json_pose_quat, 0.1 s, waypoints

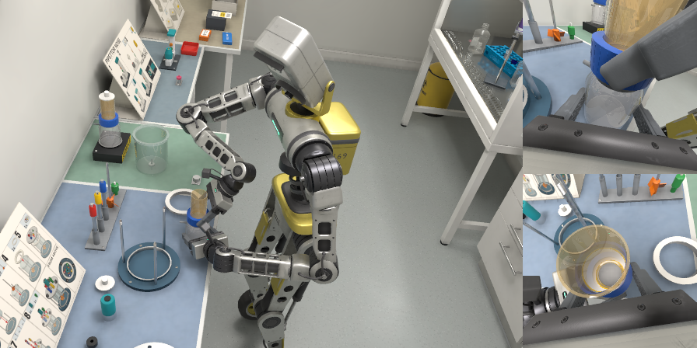R 327 16 917, 62 0 -79, 0 -100 0, 70. L 330 19 836, 22 -90 -36, -97 -24 0, 79. Base. Camera 554 1146 2048, -27 -73 -63, -96 25 12
{"right": {"position": [0.327, 0.016, 0.917], "rotation": [0.000, 0.945, 0.001, 0.326], "gripper": 0.070}, "left": {"position": [0.330, 0.019, 0.836], "rotation": [0.349, 0.651, -0.509, 0.442], "gripper": 0.079}, "base": [0.000, 0.000, 0.000]}

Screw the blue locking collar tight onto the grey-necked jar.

{"right": {"position": [0.328, 0.016, 0.916], "rotation": [-0.002, 0.945, 0.008, 0.327], "gripper": 0.062}, "left": {"position": [0.329, 0.019, 0.835], "rotation": [0.346, 0.653, -0.512, 0.438], "gripper": 0.071}, "base": [0.000, 0.000, 0.001]}
